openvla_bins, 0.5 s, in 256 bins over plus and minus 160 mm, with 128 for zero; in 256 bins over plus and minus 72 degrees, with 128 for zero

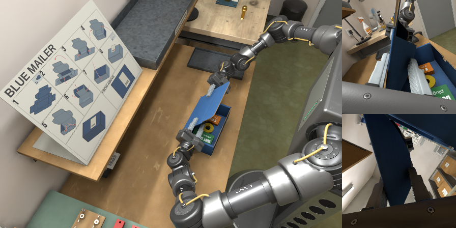R 191 -75 1200, -44 72 -53, 72 64 28, 34. L 120 42 1113, 43 -73 53, 72 64 28, 33. Base. Camera 1073, 0 -59 -80

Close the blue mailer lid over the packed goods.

149 123 151 140 109 142 92 139 142 138 140 109 142 75 128 128 128
